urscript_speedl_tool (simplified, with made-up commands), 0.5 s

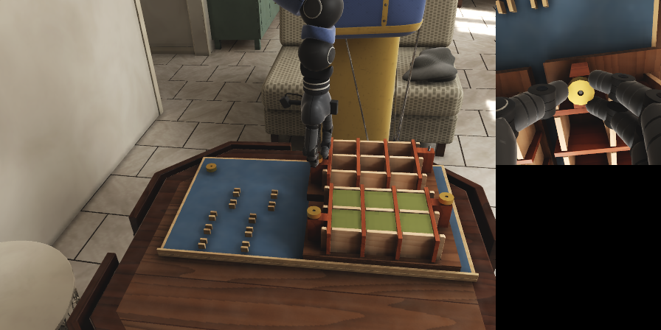R 119 622 929, 0 100 0, 37 0 93, 18, tips 0 -21 176, 15 19 178, -15 19 178. Camera 1493, -5 57 82, 100 8 0

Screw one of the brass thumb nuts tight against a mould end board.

speedl(in_tool([0.003, 0.000, 0.000, -0.01, 0.00, 0.69]), a=5)
rq_move(252)
set_thumb([0.000, 0.006, -0.004])
set_index([0.000, 0.000, -0.001])
set_middle([0.000, -0.005, -0.002])
